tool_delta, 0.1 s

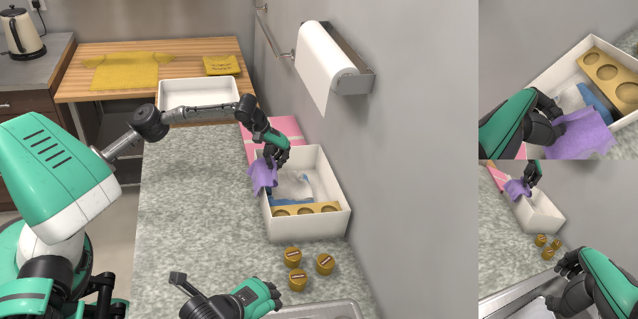R 30 759 420, 12 98 18, 71 -21 68, 43, tips 15 18 124, 21 76 126, 4 76 125, -12 77 122, -28 79 109. L 108 752 877, -9 100 -1, -99 -9 -13, 0, tips 15 -39 124, 22 -54 125, 4 -55 125, -12 -50 122, -28 -52 109. Base. Camera 890, 0 64 77, 100 0 0

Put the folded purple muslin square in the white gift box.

R500500500500500500501t500500501i500500501m500500500r500499500l500500500 L500476513500500500499t501492497i499506498m500502499r500501500l500500500 B500500500
